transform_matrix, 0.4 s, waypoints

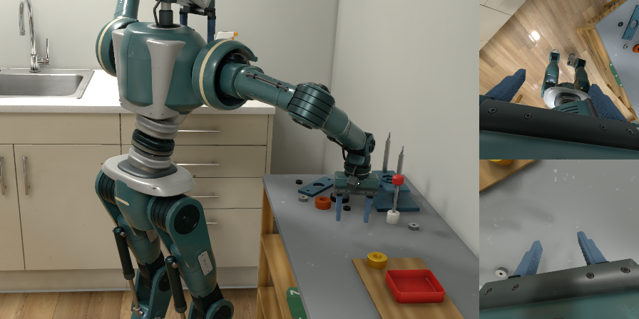R 247 -506 885, 0 0 -100, -64 77 0, 62. L 260 126 1270, 0 0 -100, 0 -100 0, 110. Base. Camera -1093 -1340 1626, 68 64 -36, 69 -72 4
right matrix: -0.771 -0.637 -0.001 0.247 -0.637 0.771 -0.004 -0.506 0.003 -0.002 -1.000 0.885; gripper: 0.062
left matrix: 1.000 0.002 0.001 0.260 0.002 -1.000 -0.002 0.126 0.001 0.002 -1.000 1.270; gripper: 0.110
base: 0.000 0.000 0.000

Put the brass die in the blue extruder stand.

right matrix: -0.771 -0.637 -0.002 0.164 -0.637 0.771 -0.007 -0.639 0.006 -0.004 -1.000 0.888
left matrix: 1.000 0.002 0.001 0.259 0.002 -1.000 -0.002 0.126 0.001 0.002 -1.000 1.270
